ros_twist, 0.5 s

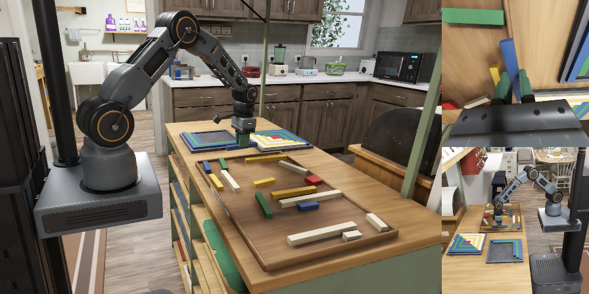R 542 172 73, -1 0 -100, -5 100 0, 17. Base. Camera 103 -757 435, 33 88 -35, 94 -35 2

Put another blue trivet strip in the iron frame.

twist: {linear: {x: -0.044, y: 0.222, z: 0.000}, angular: {x: 0.00, y: -0.01, z: -0.07}}
gripper: {position: 0.000}
cmd_vel: {linear: {x: 0.000, y: 0.000}, angular: {z: 0.000}}
